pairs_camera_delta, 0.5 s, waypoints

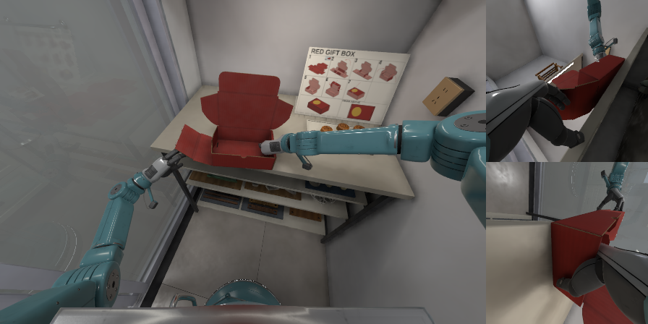R 114 -69 675, 12 -23 97, -98 15 16, 3, tips 17 38 123, 22 58 124, 5 55 123. L -237 -9 635, 54 -34 77, -49 61 62, 60, tips 15 -9 124, 22 -84 125, 4 -84 125. Base. Head 0 50. Camera 1305, 0 -64 -77

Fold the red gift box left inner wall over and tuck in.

R: position x=+1 y=+6 z=+6 rotation rx=+0.0 ry=+0.5 rz=-0.2 grip=-3 thumb thumb_x=+2 thumb_y=+28 thumb_z=-13 index index_x=-1 index_y=-17 index_z=-7 middle middle_x=+0 middle_y=-5 middle_z=-3 | L: position x=+57 y=-74 z=-13 rotation rx=-4.9 ry=+1.7 rz=+13.3 grip=+1 thumb thumb_x=+0 thumb_y=+0 thumb_z=+0 index index_x=+0 index_y=-1 index_z=+0 middle middle_x=+1 middle_y=+0 middle_z=+0 | base forward=+0 left=+0 turn_left=+0.0
